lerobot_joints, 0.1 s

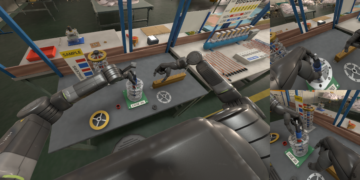R joints 2 59 7 108 91 -70 1, 395 -330 234, -14 45 -88, 94 33 2, 35, tips 15 12 125, 15 82 126, 6 43 74, -10 40 66, -22 39 59. L joints 65 9 -78 96 38 -61 83, 449 -170 228, -12 -49 -87, -97 23 0, 29, tips 15 -15 125, 15 -77 126, 7 -43 69, -10 -42 60, -21 -40 54. Torso joints 344. Base. Head -21 54. Camera 64 -29 685, 53 -21 -82, -36 -93 0
{"right_j1.pos": 2.2, "right_j2.pos": 59.5, "right_j3.pos": 7.2, "right_j4.pos": 107.7, "right_j5.pos": 91.2, "right_j6.pos": -69.8, "right_j7.pos": 1.3, "right_grip.pos": 37, "right_thumb_x.pos": 14.8, "right_thumb_y.pos": 12.2, "right_thumb_z.pos": 124.6, "right_index_x.pos": 14.5, "right_index_y.pos": 81.7, "right_index_z.pos": 125.8, "right_middle_x.pos": 6.3, "right_middle_y.pos": 43.2, "right_middle_z.pos": 74.3, "right_ring_x.pos": -10.1, "right_ring_y.pos": 40.3, "right_ring_z.pos": 66.1, "right_little_x.pos": -21.5, "right_little_y.pos": 39.0, "right_little_z.pos": 59.4, "left_j1.pos": 65.4, "left_j2.pos": 9.5, "left_j3.pos": -77.8, "left_j4.pos": 95.6, "left_j5.pos": 38.0, "left_j6.pos": -61.4, "left_j7.pos": 83.2, "left_grip.pos": 30, "left_thumb_x.pos": 14.9, "left_thumb_y.pos": -15.4, "left_thumb_z.pos": 124.5, "left_index_x.pos": 15.2, "left_index_y.pos": -76.7, "left_index_z.pos": 125.8, "left_middle_x.pos": 6.8, "left_middle_y.pos": -42.6, "left_middle_z.pos": 69.1, "left_ring_x.pos": -10.3, "left_ring_y.pos": -41.6, "left_ring_z.pos": 60.3, "left_little_x.pos": -21.3, "left_little_y.pos": -39.6, "left_little_z.pos": 54.4, "t1.pos": 343.5, "forward.pos": 0.0, "left.pos": 0.0, "turn_left.pos": 0.0, "pan.pos": -21.0, "tilt.pos": 54.4}

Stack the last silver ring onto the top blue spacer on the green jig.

{"right_j1.pos": -10.1, "right_j2.pos": 55.9, "right_j3.pos": 15.7, "right_j4.pos": 107.2, "right_j5.pos": 86.0, "right_j6.pos": -64.5, "right_j7.pos": 2.8, "right_grip.pos": 37, "right_thumb_x.pos": 14.9, "right_thumb_y.pos": 12.3, "right_thumb_z.pos": 124.6, "right_index_x.pos": 14.6, "right_index_y.pos": 81.8, "right_index_z.pos": 125.8, "right_middle_x.pos": 6.3, "right_middle_y.pos": 43.2, "right_middle_z.pos": 74.4, "right_ring_x.pos": -10.1, "right_ring_y.pos": 40.3, "right_ring_z.pos": 66.2, "right_little_x.pos": -20.8, "right_little_y.pos": 38.8, "right_little_z.pos": 58.8, "left_j1.pos": 67.2, "left_j2.pos": 13.1, "left_j3.pos": -75.9, "left_j4.pos": 99.1, "left_j5.pos": 41.4, "left_j6.pos": -62.9, "left_j7.pos": 81.8, "left_grip.pos": 30, "left_thumb_x.pos": 15.0, "left_thumb_y.pos": -17.0, "left_thumb_z.pos": 124.5, "left_index_x.pos": 15.2, "left_index_y.pos": -77.4, "left_index_z.pos": 125.9, "left_middle_x.pos": 5.8, "left_middle_y.pos": -43.6, "left_middle_z.pos": 74.1, "left_ring_x.pos": -10.3, "left_ring_y.pos": -41.6, "left_ring_z.pos": 62.3, "left_little_x.pos": -21.7, "left_little_y.pos": -40.2, "left_little_z.pos": 56.9, "t1.pos": 343.0, "forward.pos": 0.0, "left.pos": 0.2, "turn_left.pos": 0.0, "pan.pos": -21.0, "tilt.pos": 54.4}
